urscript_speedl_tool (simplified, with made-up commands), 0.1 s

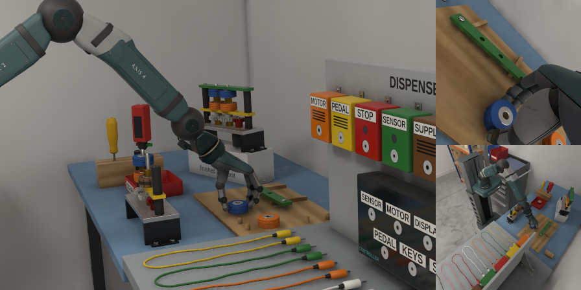R 19 468 1583, 0 100 0, 95 0 32, 42, tips 15 18 125, 22 75 126, 4 75 125. Base. Camera 1320, -1 20 98, 100 6 0

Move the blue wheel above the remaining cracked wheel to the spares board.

speedl(in_tool([0.000, 0.000, 0.000, 0.00, 0.00, 0.00]), a=5)
rq_move(146)
set_thumb([-0.008, -0.051, 0.000])
set_index([-0.001, 0.042, 0.001])
set_middle([0.000, 0.020, 0.000])
set_base([0.000, 0.000, 0.00])
